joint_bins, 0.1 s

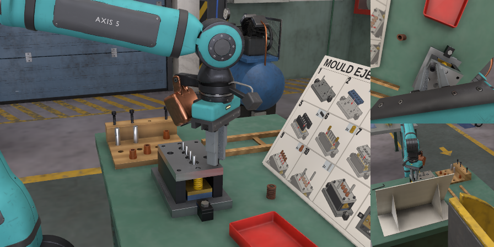R joints 10 -22 125 0 76 -140, 426 -66 104, 1 0 -100, -77 -64 -1, 21. Camera 171 -744 431, 26 91 -34, 96 -27 -1

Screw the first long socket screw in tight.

128 128 128 128 128 137 48
